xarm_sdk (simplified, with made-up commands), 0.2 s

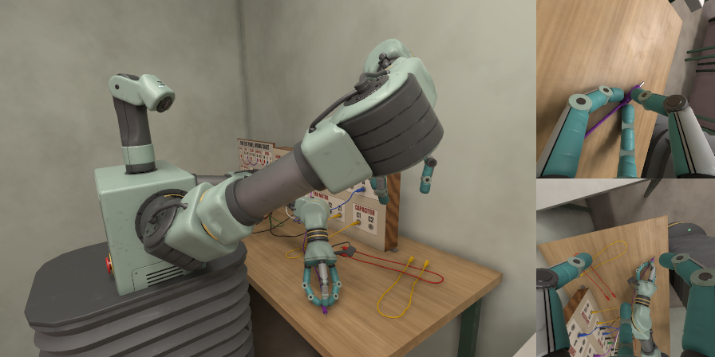R 448 -337 1150, 5 -5 -100, -74 67 -7, 96, tips 0 -56 147, 48 28 146, -48 28 146. L 380 -195 834, -34 -53 -77, -42 -65 63, 15, tips 0 17 147, 14 -4 145, -14 -4 145. Base. Camera -65 -705 1330, 49 84 -24, 85 -52 -6
right.set_servo_cartesian([447.5, -337.1, 1150.2, -176.3, -0.2, -132.0])
right.set_gripper_position(571)
right.move_thumb(0.0, -55.9, 146.5)
right.move_index(48.5, 28.0, 146.5)
right.move_middle(-47.9, 27.8, 146.2)
left.set_servo_cartesian([380.4, -194.8, 834.0, 140.8, 0.0, -32.9])
left.set_gripper_position(87)
left.move_thumb(0.0, 17.2, 146.8)
left.move_index(13.5, -3.7, 144.8)
left.move_middle(-14.0, -3.9, 144.7)
base.move(0.0, 0.0, 0.0)

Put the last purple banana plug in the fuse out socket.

right.set_servo_cartesian([447.8, -337.1, 1150.1, -176.3, -0.2, -132.0])
right.set_gripper_position(572)
right.move_thumb(0.0, -56.5, 146.3)
right.move_index(48.6, 27.9, 146.4)
right.move_middle(-48.3, 28.4, 146.3)
left.set_servo_cartesian([378.9, -195.4, 828.5, 140.9, 0.2, -33.0])
left.set_gripper_position(0)
left.move_thumb(0.0, 16.7, 146.5)
left.move_index(-5.5, 3.3, 133.8)
left.move_middle(4.0, 2.1, 134.7)
base.move(0.0, -0.1, 0.0)
